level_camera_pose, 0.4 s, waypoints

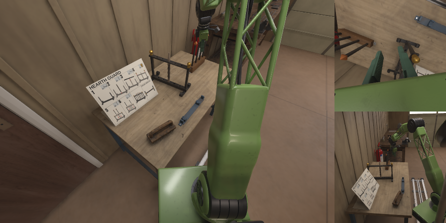R 235 421 879, 14 98 11, -6 12 -99, 38. Base. Camera 1487, 0 78 62, 100 0 0
R559605470514598511494512401038 B500500500

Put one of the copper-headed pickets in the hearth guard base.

R572603480520596517552504415038
